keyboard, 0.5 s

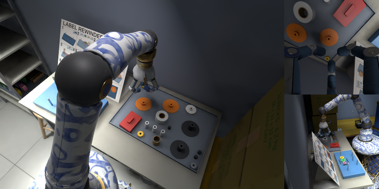R 27 603 495, 0 100 0, -90 0 43, 28, tips 0 -22 133, 19 11 133, -19 11 133. Camera 756, 3 79 61, 100 -4 0

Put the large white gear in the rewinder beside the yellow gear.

> d116 f12 s6 q11
